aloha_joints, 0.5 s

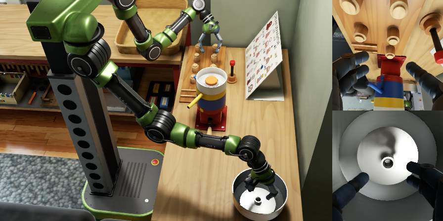R joints 12 35 62 -12 -59 -160, 730 -380 834, -2 1 -100, -87 50 2, 56, tips 0 -37 145, 12 36 147, -12 36 147. L joints 47 12 102 53 -98 162, 470 413 912, 1 -59 -81, 100 0 1, 55, tips 0 37 146, 12 -36 146, -12 -36 147. Torso joints 610. Base. Camera 614 -1252 2190, -17 68 -72, 98 16 -9
[0.822, 0.203, 1.783, 0.920, -1.709, 2.823, 0.44, 0.000, 0.037, 0.146, 0.012, -0.036, 0.146, -0.012, -0.036, 0.147, 0.218, 0.607, 1.079, -0.215, -1.026, -2.789, 0.44, 0.000, -0.037, 0.145, 0.012, 0.036, 0.147, -0.012, 0.036, 0.147, 0.610, 0.000, 0.000, 0.000]

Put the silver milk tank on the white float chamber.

[0.822, 0.204, 1.782, 0.920, -1.708, 2.823, 0.44, 0.000, 0.037, 0.145, 0.012, -0.036, 0.146, -0.012, -0.036, 0.147, 0.217, 0.610, 0.972, -0.230, -0.916, -2.770, 0.34, 0.000, -0.030, 0.145, 0.012, 0.029, 0.147, -0.012, 0.029, 0.147, 0.610, 0.000, 0.000, 0.000]
